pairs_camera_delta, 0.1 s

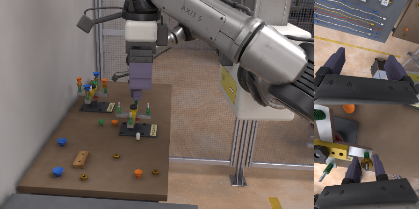R -100 -40 1610, -4 92 40, -35 -39 85, 31. L -31 -60 648, -4 92 40, -4 -40 92, 94. Base. Camera 1592, 4 -92 -40

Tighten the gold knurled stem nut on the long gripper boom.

R: position x=-1 y=+0 z=+0 rotation rx=+1.0 ry=-25.2 rz=-11.0 | L: position x=+0 y=+0 z=+0 | base forward=+0 left=+0 turn_left=+0.0
